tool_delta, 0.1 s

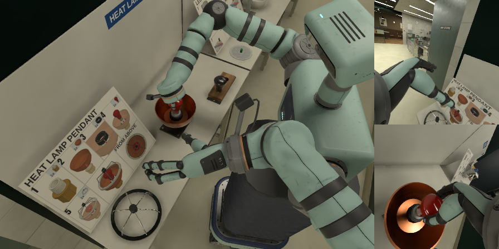R -44 778 632, 1 100 0, 16 0 99, 51, tips 12 6 104, 18 70 105, 4 70 105. L -34 421 220, -67 53 52, 66 13 74, 81, tips 13 10 103, 18 -89 104, 3 -89 105. Base. Camera 935, 0 83 56, 100 0 0

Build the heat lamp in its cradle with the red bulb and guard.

R500501500500500551485t502517498i499489499m500495499 L500500500500500500500 B500500500
